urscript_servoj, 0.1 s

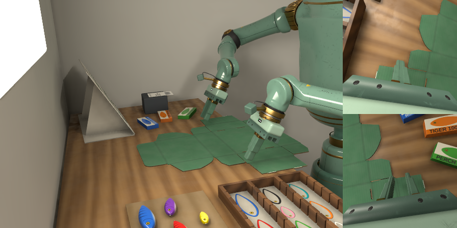R joints 72 50 -95 114 58 -80 101, 494 -215 37, 49 -1 -87, 0 -100 1, 30. L joints 36 41 -43 109 62 -93 75, 513 219 39, 45 -10 -89, -1 -99 11, 0. Torso joints 338. Base. Camera 945 1111 466, -22 -93 -28, -97 25 -7
servoj([1.2605, 0.8644, -1.6539, 1.9934, 1.0137, -1.3958, 1.7622]) # right
rq_move(185) # right
servoj([0.6335, 0.7107, -0.7583, 1.9024, 1.0891, -1.6166, 1.3071]) # left
rq_move(255) # left
set_torso([0.338])
set_base([0.000, 0.000, 0.0000])

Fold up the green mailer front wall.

servoj([1.2717, 0.8303, -1.6522, 2.1451, 1.0487, -1.5887, 1.9488]) # right
rq_move(148) # right
servoj([0.6614, 0.7552, -0.6557, 1.8351, 1.3533, -1.4968, 1.1757]) # left
set_base([0.000, 0.000, -0.0002])
